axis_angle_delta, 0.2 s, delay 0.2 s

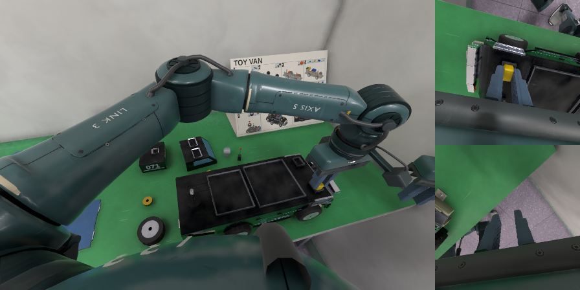R 434 -381 114, 1 -1 -100, 0 -100 1, 23. L 396 -154 143, 0 1 -100, -49 87 0, 15. Base. Head 16 46. Camera 107 22 509, 67 19 -72, 27 -96 0

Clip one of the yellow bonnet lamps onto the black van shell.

left position: 0.0 0.0 -1.5; rotation: -0.96 -0.23 -0.18 0.1; gripper: 0.0
base: 0.0 0.0 0.0
head: -0.1 0.0
